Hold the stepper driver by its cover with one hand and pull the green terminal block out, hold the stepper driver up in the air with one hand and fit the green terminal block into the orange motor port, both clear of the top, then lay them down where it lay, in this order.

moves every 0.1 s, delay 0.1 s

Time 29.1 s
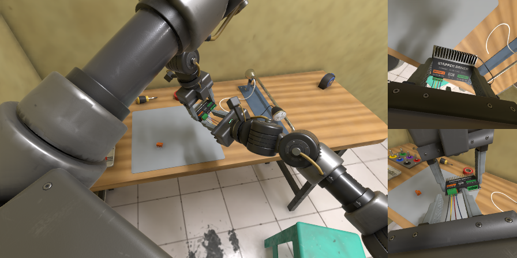C547 R513612371445539574567468567040e592595274 L510616385531594513566469568074e508511334

R523487462 L490510506499499506500
R524488457 L485516509499499509500
R523489455 L481520512499500511500
R521490457 L478524514499500514500
R518491463 L474528517498500516500
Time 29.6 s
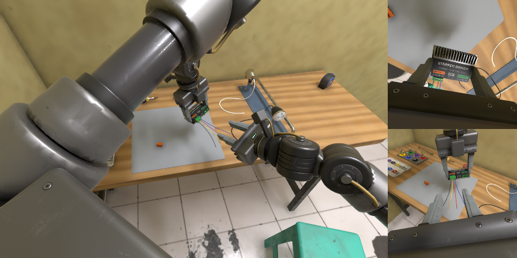C547 R524606352445539574567468567040e608597263 L503624389518598511570480569074e509516337

R514493472 L472532518498500517500
R510495480 L472535518498499515500
R506498488 L478534515499499511500
R502499494 L485532512500500506500e498535510
L491527508e500531506
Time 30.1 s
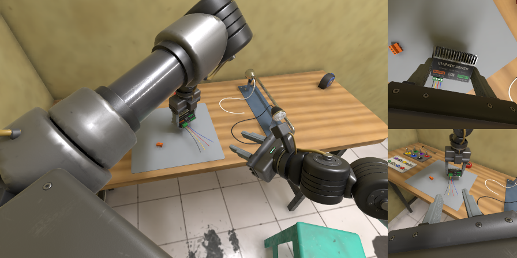C547 R530604340445539574567468567040e618597255 L491640397494600507572499570074e510533342

L495523505e497523506
L496515503
L498509501
hold
L500501500500500501500
